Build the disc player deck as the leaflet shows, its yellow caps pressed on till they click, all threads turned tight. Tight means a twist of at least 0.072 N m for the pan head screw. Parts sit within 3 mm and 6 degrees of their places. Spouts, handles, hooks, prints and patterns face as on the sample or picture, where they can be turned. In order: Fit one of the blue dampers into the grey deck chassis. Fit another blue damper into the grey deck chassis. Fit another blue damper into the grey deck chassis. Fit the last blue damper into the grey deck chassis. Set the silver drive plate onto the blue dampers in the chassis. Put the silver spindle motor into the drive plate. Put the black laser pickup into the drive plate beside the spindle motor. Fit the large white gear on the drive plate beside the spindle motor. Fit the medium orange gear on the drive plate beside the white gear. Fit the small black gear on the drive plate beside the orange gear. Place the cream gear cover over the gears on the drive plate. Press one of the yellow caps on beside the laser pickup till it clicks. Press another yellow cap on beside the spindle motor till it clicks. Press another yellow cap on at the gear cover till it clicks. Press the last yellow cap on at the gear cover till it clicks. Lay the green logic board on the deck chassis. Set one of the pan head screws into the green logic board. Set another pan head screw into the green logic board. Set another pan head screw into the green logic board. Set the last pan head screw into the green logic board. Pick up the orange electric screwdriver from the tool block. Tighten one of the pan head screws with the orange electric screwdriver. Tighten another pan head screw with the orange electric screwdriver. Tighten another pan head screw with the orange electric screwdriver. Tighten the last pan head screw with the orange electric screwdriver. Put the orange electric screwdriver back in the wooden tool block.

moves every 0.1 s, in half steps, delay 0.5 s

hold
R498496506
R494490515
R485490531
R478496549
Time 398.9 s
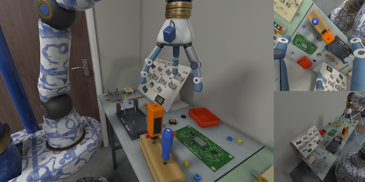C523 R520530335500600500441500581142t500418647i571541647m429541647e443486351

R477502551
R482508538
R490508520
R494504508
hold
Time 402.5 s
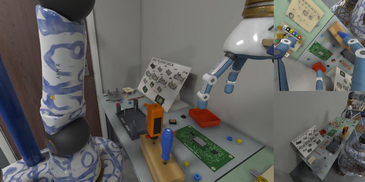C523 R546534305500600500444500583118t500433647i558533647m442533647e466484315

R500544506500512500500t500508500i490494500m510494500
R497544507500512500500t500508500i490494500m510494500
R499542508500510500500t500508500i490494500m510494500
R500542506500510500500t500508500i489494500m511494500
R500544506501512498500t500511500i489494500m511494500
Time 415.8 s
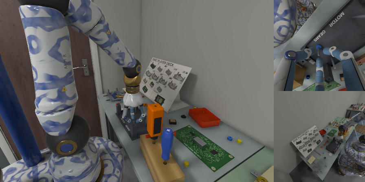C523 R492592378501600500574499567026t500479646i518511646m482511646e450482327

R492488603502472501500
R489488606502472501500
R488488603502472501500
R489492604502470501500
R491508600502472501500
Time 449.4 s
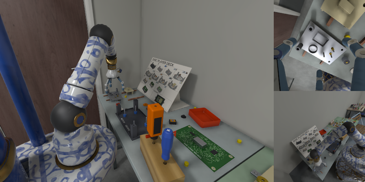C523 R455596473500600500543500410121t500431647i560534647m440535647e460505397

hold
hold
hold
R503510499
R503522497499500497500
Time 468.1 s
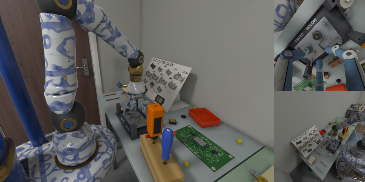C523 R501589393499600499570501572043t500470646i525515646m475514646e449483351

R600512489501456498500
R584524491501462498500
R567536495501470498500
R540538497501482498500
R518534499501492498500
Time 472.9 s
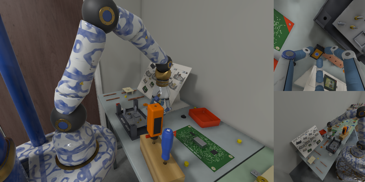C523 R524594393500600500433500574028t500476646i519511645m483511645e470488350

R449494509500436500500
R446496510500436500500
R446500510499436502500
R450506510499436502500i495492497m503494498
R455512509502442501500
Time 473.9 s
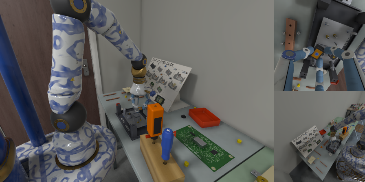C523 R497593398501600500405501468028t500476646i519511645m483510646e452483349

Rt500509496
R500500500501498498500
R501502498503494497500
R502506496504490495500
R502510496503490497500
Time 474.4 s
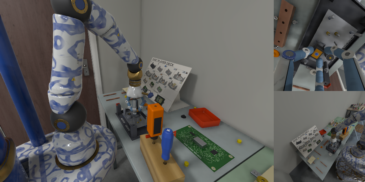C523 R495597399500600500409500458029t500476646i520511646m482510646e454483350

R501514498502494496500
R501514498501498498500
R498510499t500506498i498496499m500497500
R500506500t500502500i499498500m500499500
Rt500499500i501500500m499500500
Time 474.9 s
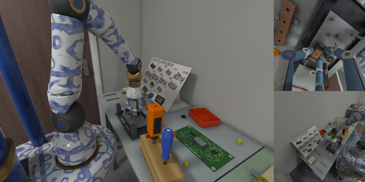C523 R495598398502600502412503453029t500476646i520512646m482510646e453483350

Rt500499500
Rt500499499i503501500m498501500
Rt500498499m497501500
Ri504502501m497501500
Ri504502501m497501500
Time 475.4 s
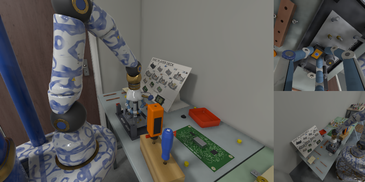C523 R495600398503600503412504452030t500475647i519512646m482511646e454483350

Rm497501500
hold
Rm499500500
hold
Ri501501500m501500500
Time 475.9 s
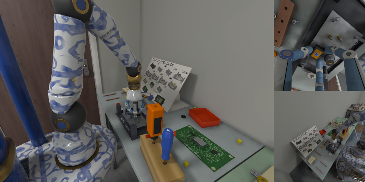C523 R495600398503600503412504452036t500472646i522513646m479512645e454484350

R500498500
R500488500
R500474500i500501500
R500456500t500500501m498501501
R500446500
R498452499t500499501m497501501
R500466500
R502482501i501500500m499501500
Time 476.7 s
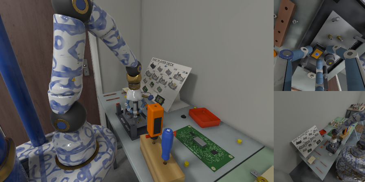C523 R495599398503600503412504453038t500472646i525514646m478513645e452483350

Rm499501500
hold
hold
Rt500497501i502501501m498501501
Rt500485504i513507504m487508504
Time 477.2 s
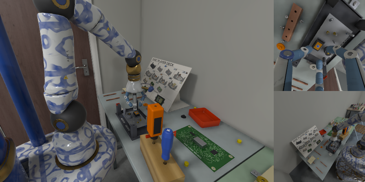C523 R495588398503600503412504453040t500471647i524515646m476514646e442482350

Rt500467504i529517504m470517504
Rt500459500i539523500m461523500
Rt500464496i533519496m467519496
Rt500478495
Rt500489497
Rt500495499
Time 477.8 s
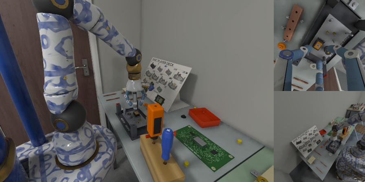C523 R495588398503600503412504453059t500462650i532519649m468519649e442482350

Rt500498500
Rt500501500
R499500502500502500500t500512500i495497500m505497500
R500498506500510500500t500513500i490494500m509494500
R499498513502520501500t500511500i490494500m510494500
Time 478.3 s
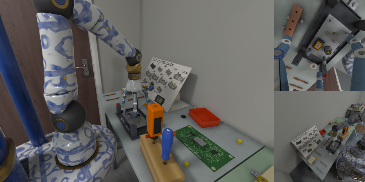C523 R495588398503600503412504453142t500418647i570540647m430540647e442482350

R499498519502532501500t500507500i490494500m509495500
R497500523502540501500t500506500i490494500m509495500
R498498525502544501500t500505500i490494500m509495500
R499498528503546499500t500505500i490494500m509495500
R499498528503548499500t500506500i490494500m509495500
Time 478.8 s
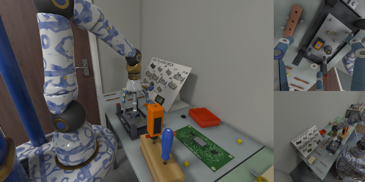C523 R495587399503600503410504457128t500429647i563536647m437536647e443482350

R497498527502548501500t500507500i490494500m509495500
R497498527502546501500t500508499i490494497m510494499
R497498527503546499500t500509500i490494493m510494497
R496498526504548500500t500509499i490494489m510494492
R496498524504548502500t500508500i489494489m511494488
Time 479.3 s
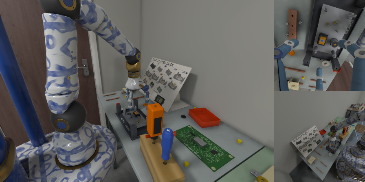C523 R495587405504600503400504493100t500438647i548528647m450529647e448482350

R495498524504548502500t500510495i490494492m510494489e516504502
R492498520504546500500t500512491i490495496m510494493e512502503
R490496520504548500500t500512489i491495499m509495497e505502504
R488498519504548502500t500513491i496498500m509495499
R487498516504546502500i496498500m505498500
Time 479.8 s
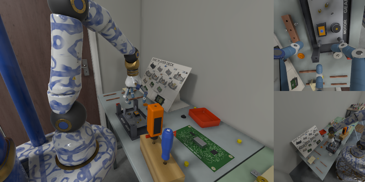C523 R494587412506600503407504535067t500451646i531518638m466519642e452483352

R486498514504546502500t500507497i497498500m504498500
R482498512504548500500t500505499
R482498512504548500500t500505500
R478498511504546502500t500505500m501499500
R477498508504546502500t500502499i498499499m501499499
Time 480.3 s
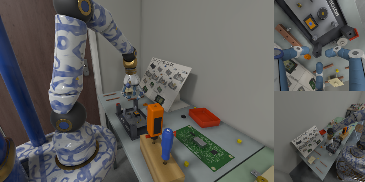C523 R492586418507600504430502571034t500470634i519511633m480511633e454484353

R478498506504548502500t500503498i495497497m504497497
R474498505504548502500t500499500i499500500m501500500
R473498502504546502500t500502500i498499499m502499499
R473498502506546500500t500501502i503502502m498501502
R473498502506548500500t500502501
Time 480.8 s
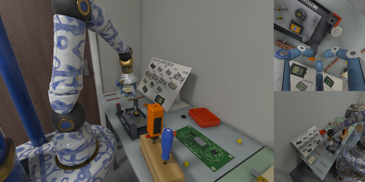C523 R487586421508600504465499594024t500478633i516509633m483510632e451483354

R471502501506548502500
R472506504504546502500
R472512504504546502500
R473522502506546502500
R476536501506540502500
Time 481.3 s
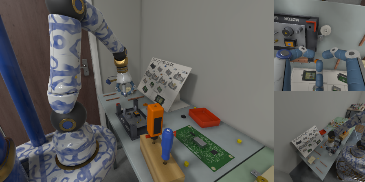C523 R480585422510599505507494600020t500480633i515509632m485509632e446483353

R482552501504528500500
R491560501502516501500
R496558500
R500544500500502500500
R500530500
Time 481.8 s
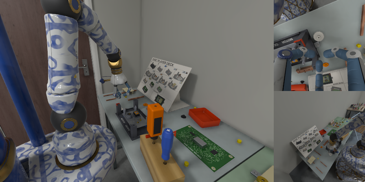C523 R473589422510599505547491588022t500481633i516510633m484509633e446483354

R500516500
R500506500
hold
R500500500
hold
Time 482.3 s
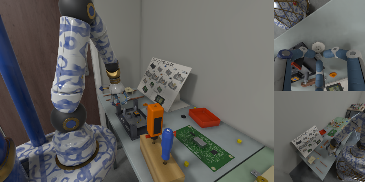C523 R471602422511599504556490582022t500481633i516510633m484509633e455485361

R498506499
R496518500502500501500
R496526500
R498526499
R500518500
R500508500
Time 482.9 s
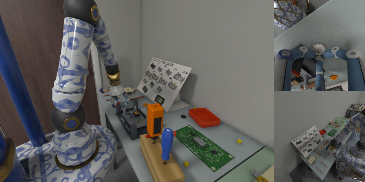C523 R471604422511599505556490582022t500481633i516510633m484509633e456486361

R500502500
Rt500502501i497498500m503499500
Rt500504501i495497500m505498500
Rt500504501m505497500
Rt500504501i495497500m499500500
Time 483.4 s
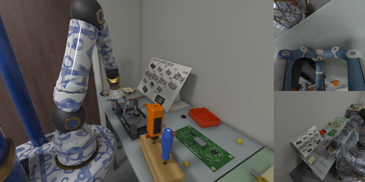C523 R471609423510599505556490582021t500482632i516510633m484509633e458487364

Rt500503501i495497500
Rt500503501i500500499
Rt500499500i499499499m503498499
Rt500501498i496497496m506496497
Rt500502497i493495495m509495495
Rt500504498i492495495
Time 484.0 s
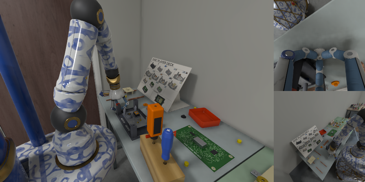C523 R471609423510599506556490582012t500488632i511507633m486508633e458487365

Rt500504498i493496496
hold
Rm506497496
Rt500504497
hold
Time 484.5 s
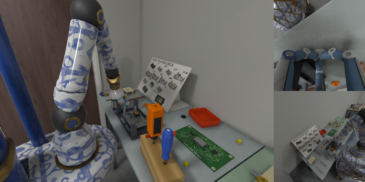C523 R471610423510599506556490582009t500488631i510505632m487507632e458487365

R500498500
R500486500
R500468500
R500442500
R501422498500498500500
R508414486500490500500
R517420470499478502500
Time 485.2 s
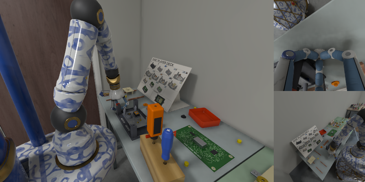C523 R471609423510599505556490582008t500488632i510505632m488507632e458487364

R531452446497460501500
R545486428497444501500
R551506417499436502500
R552512416500434500500
R550514415499434497500
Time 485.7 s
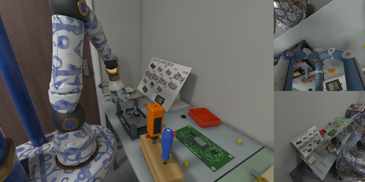C523 R472592421510599506552489585008t500488632i510505632m488507632e442482352

R549514418499436497500
R544518425499442497500i494496496m505497497
R539526438501452498500
R523530460499470497500
R512528481498484499500
